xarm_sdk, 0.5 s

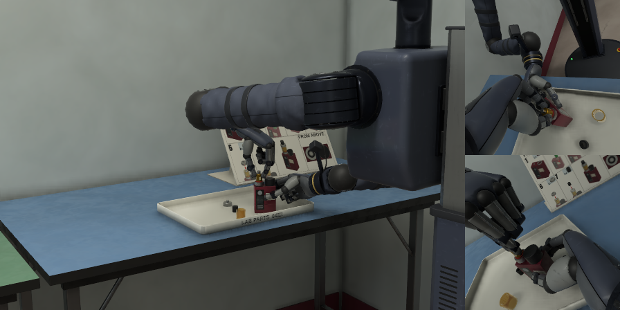R 511 -3 51, 54 73 -42, 80 -60 0, 23, tips 16 27 124, 24 65 126, 7 66 125, -10 43 56, -22 42 51. L 523 17 113, 0 0 -100, 82 58 0, 4, tips 15 -32 124, 16 -59 125, 6 -44 72, -10 -40 64, -21 -40 58. Base. Camera -810 1141 532, 77 -60 -21, -62 -79 -2
right.set_servo_cartesian([510.6, -3.1, 50.6, -179.8, -64.9, 53.2])
right.set_gripper_position(203)
right.move_thumb(16.2, 27.3, 124.3)
right.move_index(24.0, 65.0, 125.8)
right.move_middle(6.7, 65.5, 124.6)
right.move_ring(-9.8, 43.0, 56.0)
right.move_little(-21.8, 42.0, 50.6)
left.set_servo_cartesian([522.6, 16.9, 113.1, -179.9, 0.1, 125.4])
left.set_gripper_position(32)
left.move_thumb(15.0, -32.5, 124.3)
left.move_index(15.7, -58.5, 125.5)
left.move_middle(6.2, -43.7, 71.8)
left.move_ring(-9.5, -40.2, 63.6)
left.move_little(-21.1, -39.6, 57.7)
base.move(0.0, 0.0, 0.0)

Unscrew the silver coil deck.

right.set_servo_cartesian([510.2, -3.1, 50.6, -179.8, -64.9, 53.2])
right.set_gripper_position(71)
right.move_thumb(20.3, 58.4, 112.3)
right.move_index(21.1, 45.9, 119.0)
right.move_middle(5.9, 52.9, 119.1)
right.move_ring(-10.1, 42.4, 55.8)
right.move_little(-21.1, 41.2, 51.3)
left.set_servo_cartesian([523.3, 17.7, 112.7, -180.5, 0.1, 165.9])
left.set_gripper_position(0)
left.move_thumb(17.0, -48.5, 119.3)
left.move_index(18.5, -43.2, 119.6)
left.move_middle(6.2, -43.7, 67.3)
left.move_ring(-9.5, -40.2, 59.1)
left.move_little(-20.9, -39.6, 54.3)
